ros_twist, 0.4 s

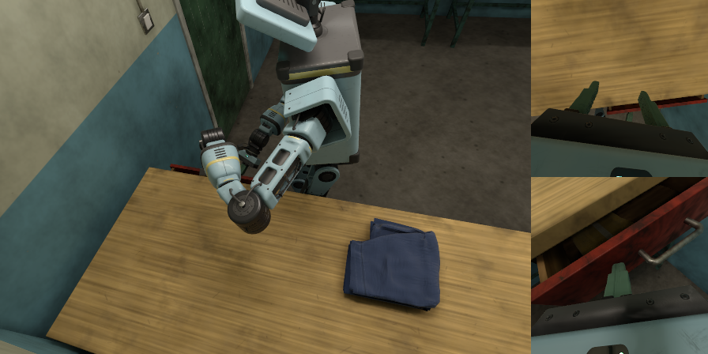R 338 79 731, 49 66 -57, 80 -59 0, 0. L 335 290 984, 7 12 -99, 86 -51 0, 70. Base. Camera 22 924 1893, 13 -58 -80, -99 -9 -10

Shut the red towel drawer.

right_twist: {linear: {x: 0.002, y: 0.012, z: 0.000}, angular: {x: 0.01, y: 0.00, z: 0.02}}
right_gripper: {position: 0.000}
left_twist: {linear: {x: 0.000, y: 0.000, z: 0.000}, angular: {x: 0.00, y: 0.00, z: 0.00}}
left_gripper: {position: 0.070}
cmd_vel: {linear: {x: 0.000, y: 0.000}, angular: {z: 0.000}}
